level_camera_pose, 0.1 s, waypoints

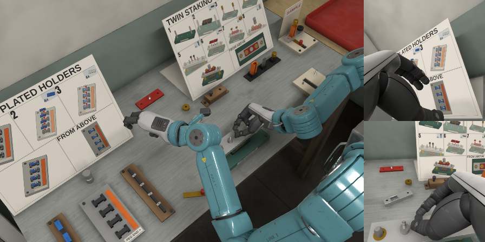R 147 896 624, -60 79 -11, -18 0 98, 2, tips 15 34 124, 17 57 126, 6 45 63. L -127 836 591, -42 84 35, 84 50 -20, 49, tips 15 -15 124, 21 -79 125, 4 -79 125. Base. Camera 1006, -2 81 59, 100 2 0
R537724406440579489482500598002t500500500i500500500m500500500 L468709398458584535584550480049t500500500i500500500m500500500 B500500500

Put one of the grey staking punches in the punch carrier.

R537725406440579489482500598000t502511497i500490496 L468709398458584535584550480050
